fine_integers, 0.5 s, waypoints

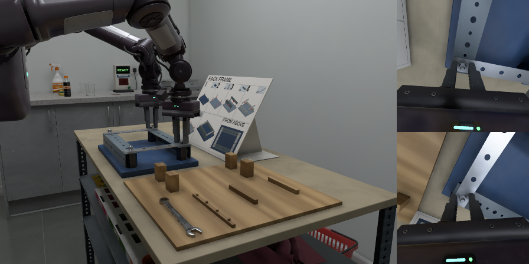R 546 -2 82, 0 0 -100, -56 83 0, 21. L 546 277 83, 0 -1 -100, -99 -11 0, 21. Base. Camera 149 -899 309, 44 87 -20, 89 -45 -1
54584,-204,8245,9152,-30041,15,2067,54552,27671,8284,23397,-20896,38,2067,0,0,0

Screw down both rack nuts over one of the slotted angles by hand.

54498,-221,8278,23935,-20282,22,2067,54584,27644,8273,31036,-4855,-1,2067,-1,-12,-5
